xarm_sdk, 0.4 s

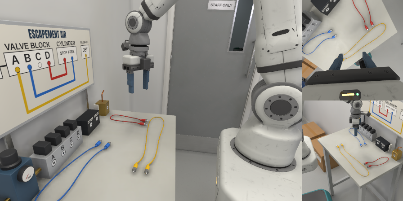R 483 -54 231, 0 -1 -100, -38 -92 1, 62. Base. Camera 219 510 418, 33 -88 -36, -93 -36 4
arm.set_servo_cartesian([483.0, -54.0, 231.4, 179.3, -0.1, -22.6])
arm.set_gripper_position(475)
base.move(0.0, 0.0, 0.0)

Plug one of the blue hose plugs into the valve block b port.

arm.set_servo_cartesian([546.8, -3.1, 168.5, 179.2, -1.0, -54.1])
arm.set_gripper_position(236)
